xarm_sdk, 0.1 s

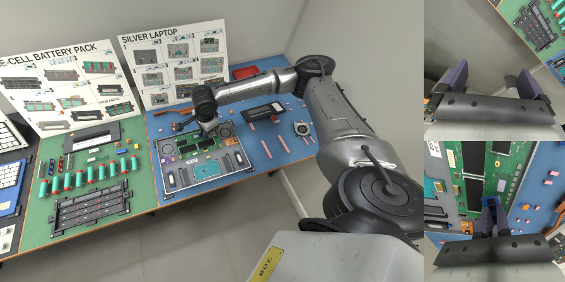R 454 -291 52, 0 -1 -100, 99 -17 0, 12. L 511 403 334, 0 0 -100, 0 -100 0, 94. Base. Head -48 62. Camera 203 -48 611, 31 -35 -88, -74 -67 0
right.set_servo_cartesian([453.8, -290.6, 52.4, 180.0, 0.3, 80.3])
right.set_gripper_position(112)
left.set_servo_cartesian([511.2, 402.8, 334.0, 180.0, 0.0, 0.0])
left.set_gripper_position(850)
base.move(0.0, 0.0, 0.0)
head.move(-48.0, 61.9)

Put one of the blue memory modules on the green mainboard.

right.set_servo_cartesian([457.2, -249.8, 52.3, 180.0, 0.3, 71.8])
right.set_gripper_position(95)
left.set_servo_cartesian([511.3, 403.2, 333.8, 179.9, 0.0, 0.0])
head.move(-47.9, 61.9)
